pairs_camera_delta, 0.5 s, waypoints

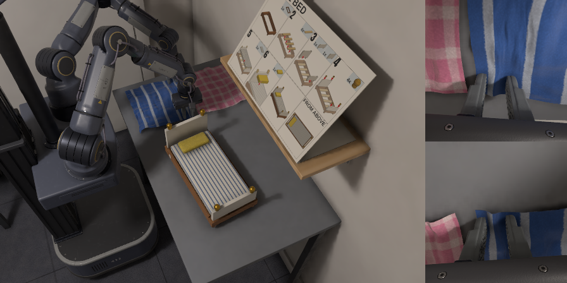R -100 -112 1626, -1 59 80, -93 29 -22, 22. L -176 -271 1743, -1 59 81, -93 29 -22, 23. Base. Camera 2019, 1 -59 -81

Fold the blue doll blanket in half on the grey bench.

R: position x=+0 y=+1 z=+2 rotation rx=-0.1 ry=-0.4 rz=+0.3 grip=-10 | L: position x=+0 y=+2 z=+2 rotation rx=+0.0 ry=+0.1 rz=+0.0 grip=-10 | base forward=+0 left=+0 turn_left=+0.0
